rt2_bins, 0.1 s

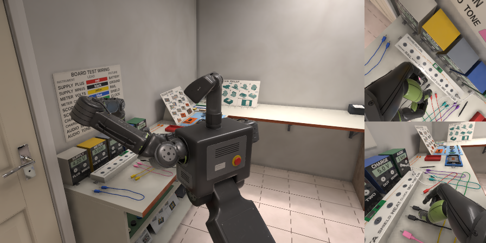R 507 94 55, 55 37 -74, 57 -82 1, 10, tips 15 29 125, 15 64 126, 6 43 74, -10 40 66, -22 39 60. L 520 227 211, 53 -64 -55, 8 -61 79, 11, tips 15 -28 125, 15 -65 126, 7 -43 74, -10 -40 66, -21 -39 59. Base. Camera -671 550 665, 82 -48 -32, -51 -86 -2

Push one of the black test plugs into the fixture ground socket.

0 130 129 127 128 128 128 229 128 128 128 128 128 128 128 128 128 128 128 128 128 128 128 128 128 128 128 128 128 225 128 128 128 128 128 128 128 128 128 128 128 128 128 128 128 128 128 128
